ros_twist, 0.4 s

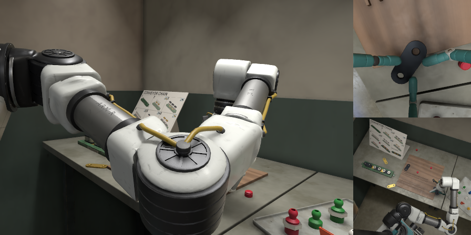R -27 -548 21, 5 8 -100, -45 -89 -10, 37, tips 0 -26 167, 20 14 166, -20 13 166. Base. Camera -530 -242 285, 92 -37 -13, -37 -93 2

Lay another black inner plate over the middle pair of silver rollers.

twist: {linear: {x: 0.230, y: 0.082, z: 0.037}, angular: {x: 0.00, y: 0.01, z: 0.32}}
gripper: {position: 0.022}
thumb: {thumb_x: 0.000, thumb_y: 0.000, thumb_z: 0.000}
index: {index_x: 0.000, index_y: 0.000, index_z: 0.000}
middle: {middle_x: 0.000, middle_y: 0.000, middle_z: 0.000}
cmd_vel: {linear: {x: 0.000, y: 0.000}, angular: {z: 0.000}}
